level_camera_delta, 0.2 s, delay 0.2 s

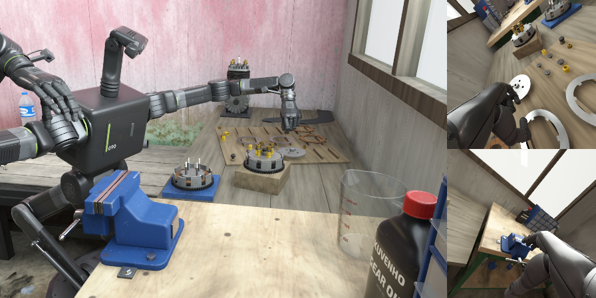R -367 238 821, 30 94 -17, 82 -34 -46, 96, tips 15 -12 123, 21 106 124, 4 106 125, -13 107 122, -28 104 102. L 274 474 1506, 0 100 0, -5 0 100, 17, tips 17 -24 106, 17 -70 108, 7 -43 74, -10 -40 66, -21 -39 60. Base. Camera 541, 1 34 94, 100 -2 0

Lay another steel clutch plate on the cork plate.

R500500500 L502532502500501499499t500500500i500500500m500500499r500500499l500500500 B500500500
